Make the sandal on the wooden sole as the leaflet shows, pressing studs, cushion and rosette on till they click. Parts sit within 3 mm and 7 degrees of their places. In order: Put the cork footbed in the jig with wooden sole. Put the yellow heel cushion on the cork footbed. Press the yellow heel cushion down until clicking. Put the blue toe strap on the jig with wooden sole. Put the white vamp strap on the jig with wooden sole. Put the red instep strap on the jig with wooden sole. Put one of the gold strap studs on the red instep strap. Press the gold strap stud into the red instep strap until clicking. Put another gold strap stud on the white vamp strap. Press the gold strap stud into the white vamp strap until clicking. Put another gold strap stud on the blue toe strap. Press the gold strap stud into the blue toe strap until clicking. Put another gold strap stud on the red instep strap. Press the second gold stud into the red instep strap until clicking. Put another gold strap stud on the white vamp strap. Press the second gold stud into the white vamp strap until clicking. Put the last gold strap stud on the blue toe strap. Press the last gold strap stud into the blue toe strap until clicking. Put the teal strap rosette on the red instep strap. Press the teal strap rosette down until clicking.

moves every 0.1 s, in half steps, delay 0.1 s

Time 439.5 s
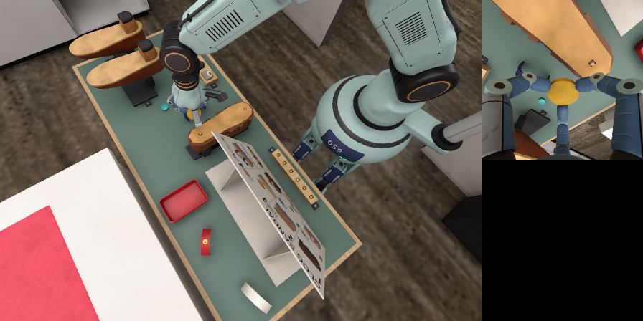C569 R474652338500600500445500417038t500474632i524514632m476514632e545537340

R512526466498480498500
R504520487498494500500
hold
R500500500500500500500
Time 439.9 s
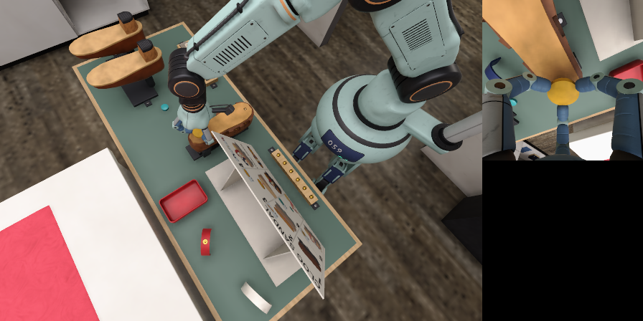C569 R476656331500600500458500409038t500474632i524514632m476514632e544538338

hold
R500502502
R501512504
R503524506502500500500
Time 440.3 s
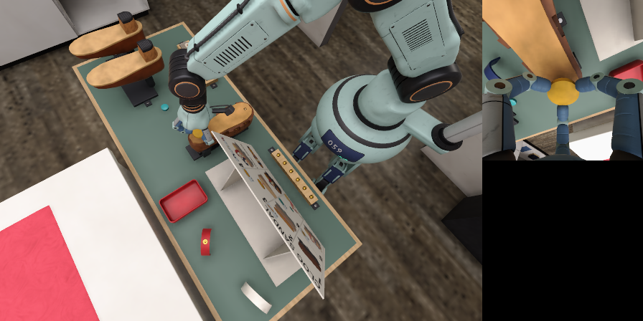C569 R476656331500600500458500409038t500474632i524514632m476514632e544539338

R503526504
R500522500
hold
hold
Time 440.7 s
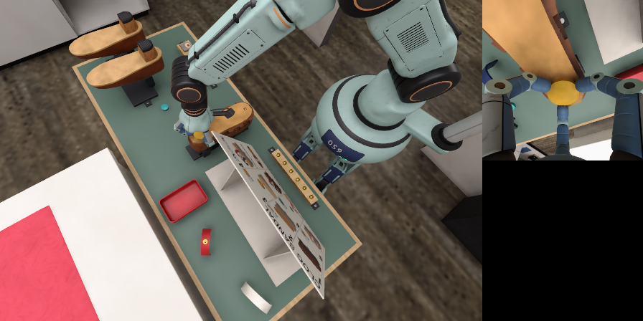C569 R477661332500600501458501409039t500474632i524514632m476514632e542541338

hold
Rt500507496i490495495m510494495
R500498500t500508496i489494494m511494494
Rt500503499i496498499m504498499
Rt500499500i501500500m499501500
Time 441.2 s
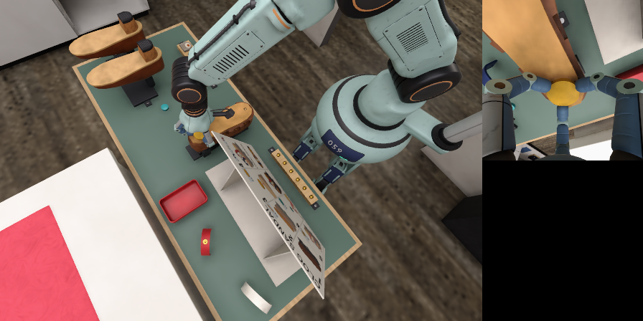C569 R477661332500600501458501409038t500474632i523514632m476514632e542541338

Rt500496500i503502500m497502500
Rt500496500i503502500m497502501
Ri502501500m498501501
Rt500498500m499500500
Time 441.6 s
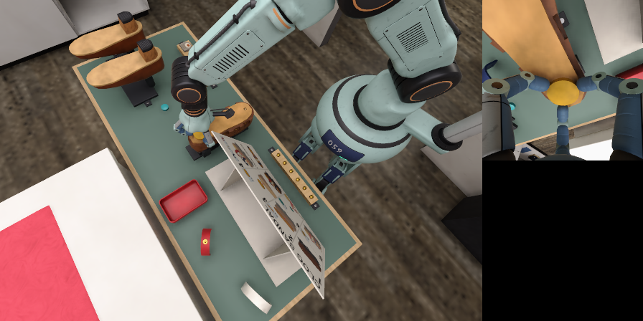C569 R477661332500600501458501409047t500469632i527516632m473516633e542541338

hold
R500498500t500499500
R500486500
R500476498498500500500t500505500i495497500m505497500
R500482498t500511500i490494500m510494500
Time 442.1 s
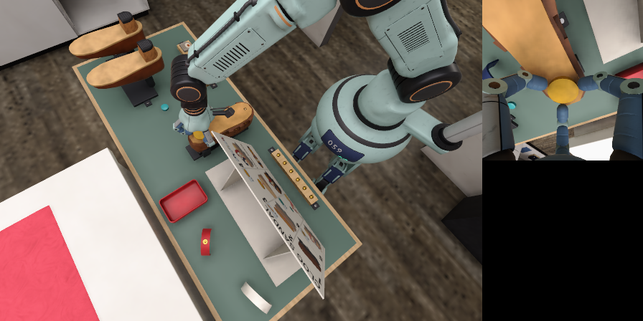C569 R477658332500600500458500409045t500470632i526515632m473515632e544539338

Ri490494500m510494500
Rt500511500i490494500m510494500
Rt500509500i496498500m506497500
Ri496498500m504498500
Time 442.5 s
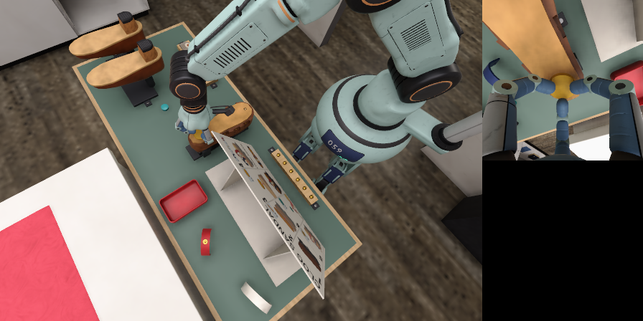C569 R477657332500600500458500409019t500484633i515509632m485509633e544539338

Rt500501500i496498500m504498500
Rt500499499i497498499m503498499
Rt500507495i489493492m512493492
Rt500503498i495497497m505497497
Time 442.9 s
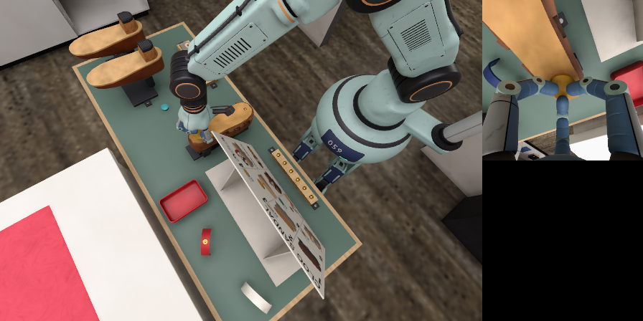C569 R477657332500600500458500409009t500487631i510506631m490506631e544539338

Rt500508496i490494493m510494493
Rt500497503i504503504m496503504
R500502500
R500512500
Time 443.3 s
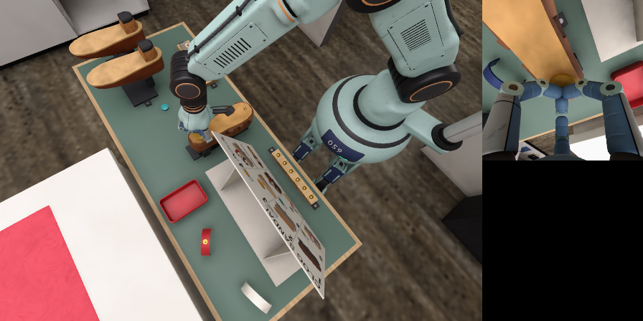C569 R477657332500600500458500409006t500488631i509505631m491505631e544539338

R500522500
R498526500
R500534500
R500544500
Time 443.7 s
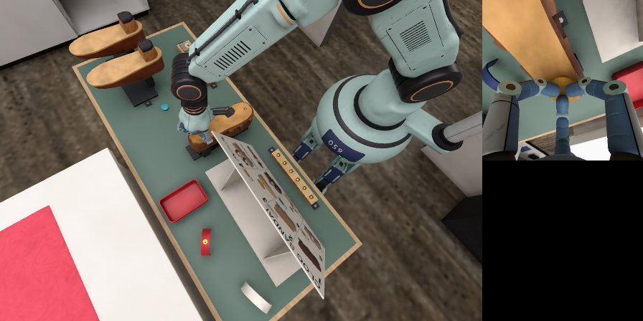C569 R477659332499600500458500409009t500487630i511506630m490506630e543540338

R500550500t500502500i496498499m504498499
R500550500t500507498i490494495m510494495
R494502499500500498500t500512495i483490490m517490489
Rt500512496i484491490m516490489
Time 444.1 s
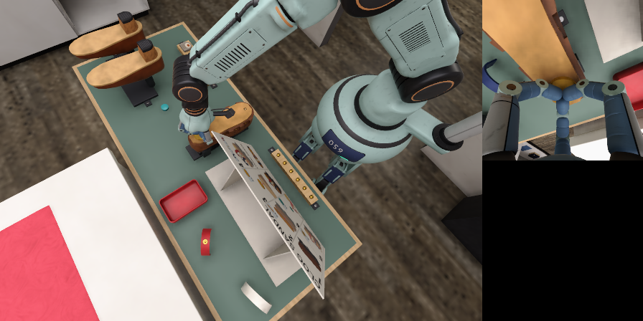C569 R476660332499600500458500409000t500492627i506503627m494503627e543540338

Rt500512493i484492487m517491486
Rt500512492i483491485
hold
R500502500
R500500500
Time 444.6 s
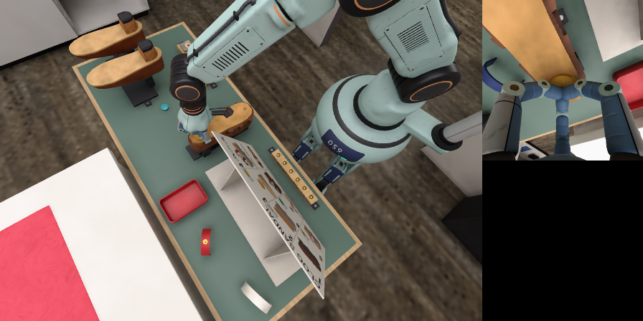C569 R476660332499600500458500409000t500492629i506503628m494503629e543540338

R500496500t500510493i485492487m515492487
R500478500t500507495i489494491m511494491
R500456500t500505497i492496494m508496494
R499448506502494502500t500495505i501501503m499501503
R494454515504486503500t500470516i523514515m478513513
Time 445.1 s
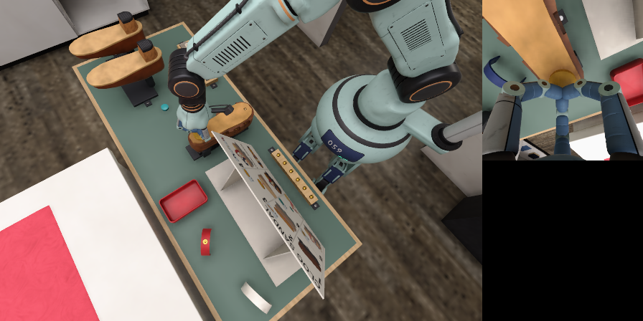C569 R476653332499600500459500409000t500492629i506503629m494503629e546536338

R487476538511466505500t500452517i545526518m457526517
R478498561517444506500t500454511i541524512m459524512
R472514576521430507500t500472502i529517503m470518504
R469520585525422509500
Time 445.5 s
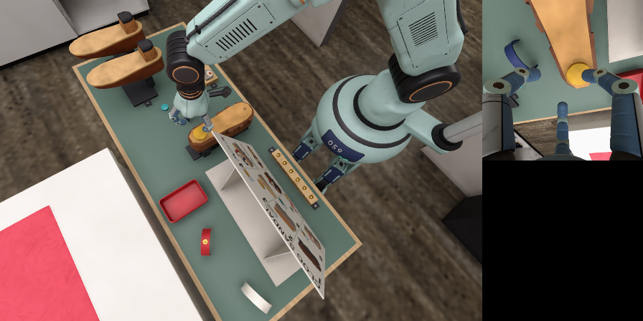C569 R472649342493599508490508401091t500444648i546526647m455526647e546536342

R471520587527418506500
R471522587529418502500
R472524578526424501500t500499500
R475526570524432501500
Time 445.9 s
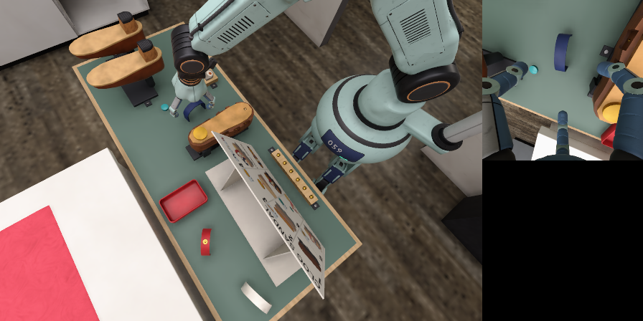C569 R465654361481596520547527416108t500438647i554531646m446531646e544538347

R484532547516456502500
R493536521508480501500
R499524506
hold
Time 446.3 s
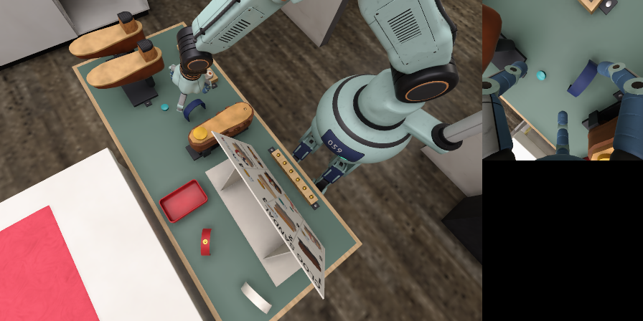C569 R462661370475594523569534436109t500437647i554531646m446531646e541541350

hold
R500500500500500500500
hold
hold
R500518500
